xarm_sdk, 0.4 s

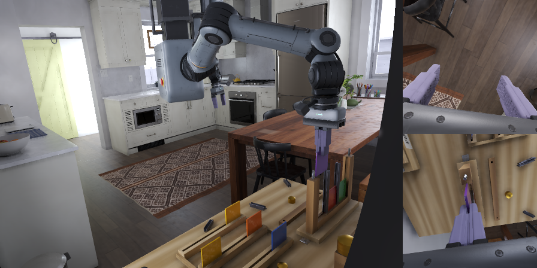R 231 -742 253, 0 0 -100, -41 91 0, 3. L 347 388 219, 10 -9 -99, -79 -61 -2, 94. Base. Camera -281 -1336 520, 26 93 -26, 95 -29 -8
right.set_servo_cartesian([230.7, -742.5, 253.0, 179.9, 0.2, -156.0])
right.set_gripper_position(25)
left.set_servo_cartesian([347.1, 388.0, 219.3, -178.9, -7.7, -52.4])
left.set_gripper_position(850)
base.move(0.0, 0.0, 0.0)

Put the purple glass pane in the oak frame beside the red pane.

right.set_servo_cartesian([230.1, -742.0, 217.5, 179.9, 0.1, -156.0])
right.set_gripper_position(0)
base.move(-0.1, -0.2, 0.0)
